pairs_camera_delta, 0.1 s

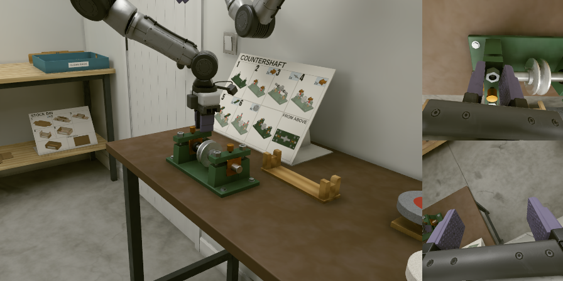R -108 -517 1356, -75 67 1, -27 -33 91, 94. L -20 -43 1082, -2 94 35, 44 32 -84, 24. Base. Camera 437, 2 -94 -34

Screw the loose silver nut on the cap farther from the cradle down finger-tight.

R: position x=+0 y=+0 z=+0 | L: position x=+1 y=+0 z=+0 rotation rx=+0.3 ry=-16.2 rz=-5.9
